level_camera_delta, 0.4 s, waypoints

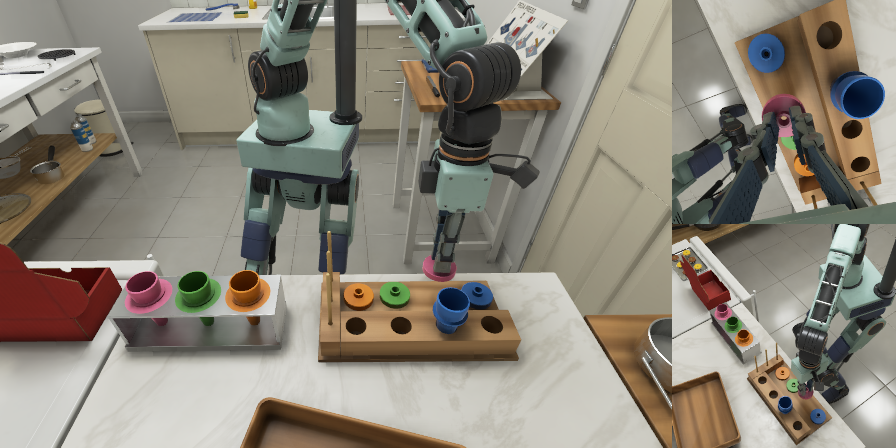R 162 421 431, 1 100 -1, -9 -1 -100, 17. Camera 533, -1 63 77, 100 2 0

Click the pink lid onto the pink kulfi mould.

R441420494501500500494
